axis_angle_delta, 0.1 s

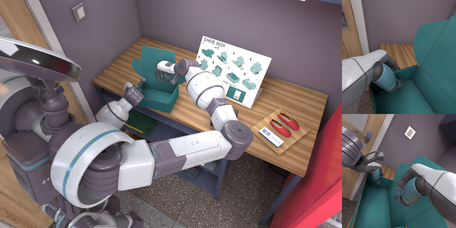R 684 116 1022, 5 34 -94, 11 93 34, 10, tips 21 42 153, 30 74 155, 6 71 154. L 625 262 900, 66 5 -75, 8 -100 0, 3, tips 24 -46 152, 30 -71 153, 6 -68 153. Base. Camera -82 -587 1953, 49 42 -77, 60 -80 -6

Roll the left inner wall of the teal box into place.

right position: -1.1 5.2 -0.7; rotation: 0.49 -0.32 0.81 4.9; gripper: 0.1; thumb: 0.0 0.5 0.0; index: 0.0 -0.6 0.0; middle: 0.0 -0.5 0.0
left position: 0.1 0.0 -0.5; rotation: -0.17 0.96 -0.24 0.4; gripper: 0.0; thumb: 0.2 -2.1 -0.8; index: -0.1 1.6 -0.6; middle: 0.0 0.9 -0.5
base: 0.0 0.0 0.0
